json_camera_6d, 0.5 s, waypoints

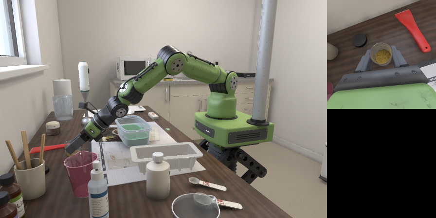R -337 137 816, -76 65 4, -14 -22 97, 53. Camera 367, 1 -98 -22
{"arm": {"position": [-0.337, 0.137, 0.816], "rotation": [-0.636, -0.728, -0.257, -0.142, -0.217, 0.966], "gripper": 0.053}}

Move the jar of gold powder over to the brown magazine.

{"arm": {"position": [-0.315, 0.044, 0.823], "rotation": [-0.641, -0.742, -0.194, -0.041, -0.219, 0.975], "gripper": 0.051}}
